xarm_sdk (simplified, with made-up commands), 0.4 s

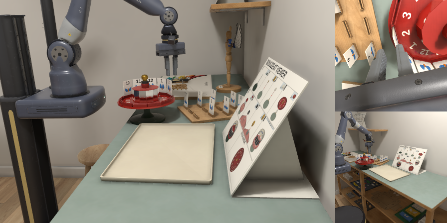R 489 42 188, 0 0 -100, -89 -46 0, 20. Base. Camera 627 -1249 398, -12 95 -28, 99 11 -5
arm.set_servo_cartesian([488.5, 42.0, 187.6, -179.9, 0.0, -62.6])
arm.set_gripper_position(151)
base.move(0.0, 0.0, 0.0)

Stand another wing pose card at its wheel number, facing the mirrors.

arm.set_servo_cartesian([563.3, 24.6, 158.4, -180.1, 0.0, -65.7])
base.move(-0.1, -0.1, 0.0)
